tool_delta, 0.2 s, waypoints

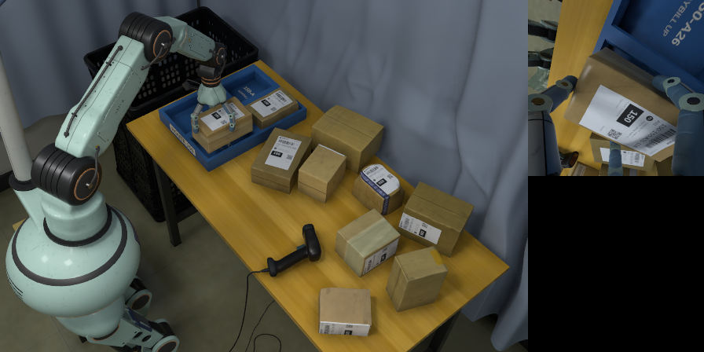R -173 1338 1387, -2 99 -14, 80 10 59, 113, tips 0 -65 148, 56 30 147, -57 31 147. Base. Camera 1467, -1 76 65, 100 1 0

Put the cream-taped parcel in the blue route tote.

R500500503499500500485t500509501i481491500m519492501 B500500500
